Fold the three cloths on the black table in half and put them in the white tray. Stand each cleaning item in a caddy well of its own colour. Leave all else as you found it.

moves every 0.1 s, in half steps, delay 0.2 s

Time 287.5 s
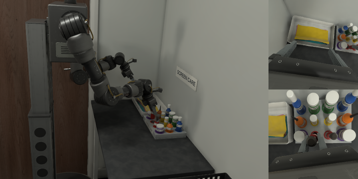C520 R547673624538591517540500409028e475620555 L515647689556582511520500402110e419629654

R500516500
hold
R500502500
hold
hold
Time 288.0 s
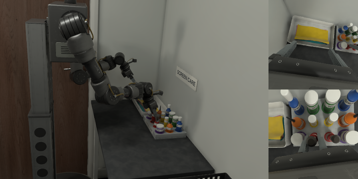C520 R548677624539591517539500408028e476619557 L515647689556582511520500402110e419629654

hold
R498502499
R498506499
R498508499
R498508499
R500508500
R500508500
R500508500
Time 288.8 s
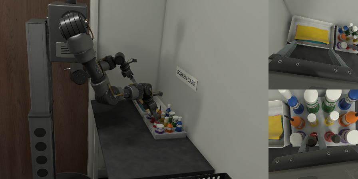C520 R548679624539591517539500408028e476620557 L515647689556582511520500402110e419629654

R500512500
R500514500
R500514500
R499516498
R500514500
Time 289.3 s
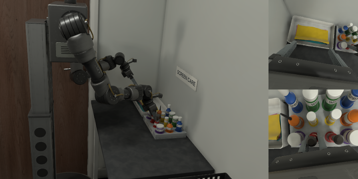C520 R548682624539591517539500408028e476619557 L515647689556582511520500402110e419629654

R500508500
R500502500
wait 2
R500500500500500500510
R500500500500500500508
hold
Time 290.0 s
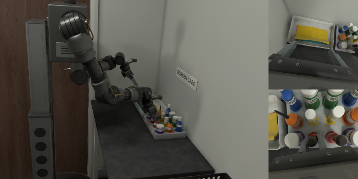C520 R548685624539591517539500408028e476619558 L515647689556582511520500402110e419629654

hold
hold
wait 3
R496492499
R493482496
R489476495
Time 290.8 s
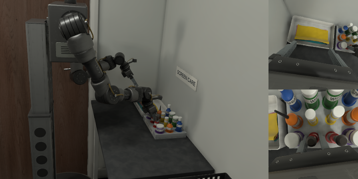C520 R548685624539591517539500408036e476619558 L515647689556582511520500402110e419629654

R487472494
R485470493
R487470494
R489468495
R489464495
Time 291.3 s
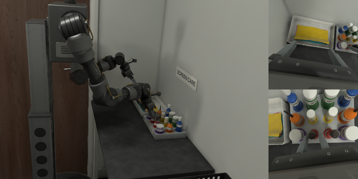C520 R544677623539590517539500408036e473621554 L515647689556582511520500402110e419629654

R489458497
R489450495500500500540
R488444486501498498540
R485444474501498496540
R483450461502498494540
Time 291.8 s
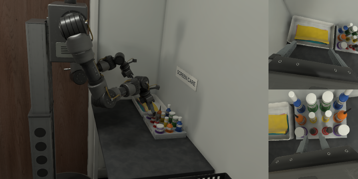C520 R541666621539590517540500408036e472622551 L515647689556582511520500402110e419629654

R480456450505496491540
R480460444505494491540
R480462444505496491527
R482466449505496491500
R483468453505496491500
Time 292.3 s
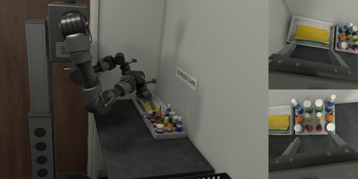C520 R536653609545587522543500410104e466625540 L515647689556582511520500402110e419629654

R485474460502498492500
R488478469502498494500
R492484477502498494500
R494490486
R498494491501500498500
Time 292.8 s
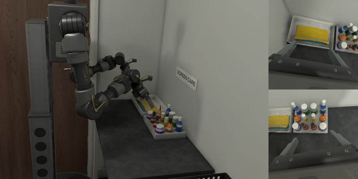C520 R532645598550583526546500411110e457628530 L515647689556582511520500402110e419629654

hold
hold
hold
hold
hold
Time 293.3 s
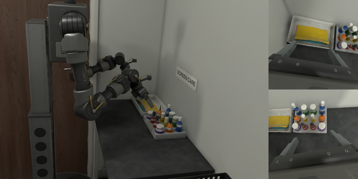C520 R531644597551582526546500411110e455628528 L515647689556582511520500402110e419629654

hold
hold
hold
hold
hold
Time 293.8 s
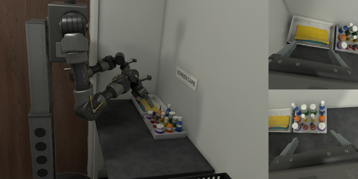C520 R531644597551582526546500411110e455628528 L515647689556582511520500402110e419629654

done
